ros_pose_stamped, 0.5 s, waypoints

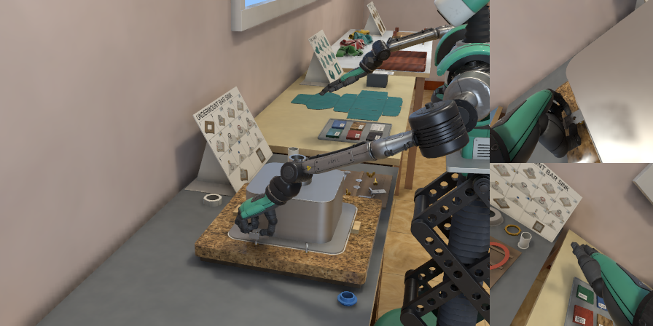R 416 -430 982, 0 1 -100, 100 -10 0, 29, tips 55 104 74, 27 143 97, 4 153 102, -18 145 97, -40 124 83. L 507 433 842, -1 -5 -100, -100 -3 1, 9, tips 18 -30 107, 18 -64 108, 6 -45 62, -11 -43 56, -22 -42 51. Base. Camera 144 1618 1513, 29 -89 -36, -95 -31 0
right_pose: {position: {x: 0.4159, y: -0.4298, z: 0.9824}, orientation: {x: -0.741, y: -0.671, z: -0.003, w: 0.004}}
right_gripper: {position: 0.0290}
right_thumb: {thumb_x: 0.0553, thumb_y: 0.1042, thumb_z: 0.0742}
right_index: {index_x: 0.0267, index_y: 0.1433, index_z: 0.0968}
right_middle: {middle_x: 0.0044, middle_y: 0.1531, middle_z: 0.1015}
right_ring: {ring_x: -0.0180, ring_y: 0.1447, ring_z: 0.0971}
right_little: {little_x: -0.0405, little_y: 0.1245, little_z: 0.0834}
left_pose: {position: {x: 0.5065, y: 0.4330, z: 0.8425}, orientation: {x: 0.717, y: -0.696, z: 0.016, w: 0.020}}
left_gripper: {position: 0.0090}
left_thumb: {thumb_x: 0.0179, thumb_y: -0.0302, thumb_z: 0.1066}
left_index: {index_x: 0.0176, index_y: -0.0636, index_z: 0.1081}
left_middle: {middle_x: 0.0062, middle_y: -0.0448, middle_z: 0.0624}
left_ring: {ring_x: -0.0106, ring_y: -0.0428, ring_z: 0.0562}
left_little: {little_x: -0.0224, little_y: -0.0422, little_z: 0.0509}
base: {forward: 0.0000, left: 0.0000, turn_left: 0.000}

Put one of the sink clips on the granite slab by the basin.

right_pose: {position: {x: 0.4158, y: -0.4299, z: 0.9824}, orientation: {x: -0.741, y: -0.671, z: -0.003, w: 0.004}}
right_gripper: {position: 0.0286}
right_thumb: {thumb_x: 0.0555, thumb_y: 0.1045, thumb_z: 0.0744}
right_index: {index_x: 0.0267, index_y: 0.1430, index_z: 0.0969}
right_ring: {ring_x: -0.0179, ring_y: 0.1443, ring_z: 0.0979}
right_little: {little_x: -0.0397, little_y: 0.1248, little_z: 0.0836}
left_pose: {position: {x: 0.5070, y: 0.4342, z: 0.8377}, orientation: {x: 0.717, y: -0.697, z: 0.015, w: 0.019}}
left_gripper: {position: 0.0000}
left_thumb: {thumb_x: 0.0189, thumb_y: -0.0401, thumb_z: 0.1017}
left_index: {index_x: 0.0187, index_y: -0.0562, index_z: 0.1050}
left_middle: {middle_x: 0.0062, middle_y: -0.0449, middle_z: 0.0628}
left_ring: {ring_x: -0.0108, ring_y: -0.0429, ring_z: 0.0561}
left_little: {little_x: -0.0219, little_y: -0.0418, little_z: 0.0512}
